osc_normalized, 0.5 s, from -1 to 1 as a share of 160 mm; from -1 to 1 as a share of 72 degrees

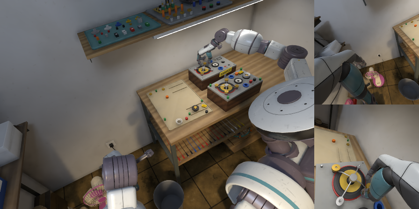R 851 -539 138, 0 0 -100, 90 44 -1, 18, tips 20 31 153, 23 84 155, 9 54 93. L 513 456 292, 0 0 -100, -100 0 0, 119, tips 21 14 152, 30 -130 154, 6 -130 154. Base. Camera 130 503 944, 59 -42 -69, -69 -71 -16

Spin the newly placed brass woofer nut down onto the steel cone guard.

[0.098, -0.204, 0.000, 0.000, 0.000, 0.000, 0.74, -0.003, 0.006, 0.000, 0.000, 0.000, 0.000, 0.000, 0.000, 0.000, 0.000, 0.000, 0.000, 0.000, 0.000, 0.000, -1.00, 0.000, 0.000, 0.000, 0.000, 0.000, 0.000, 0.000, 0.000, 0.000, 0.000, 0.000, 0.000]
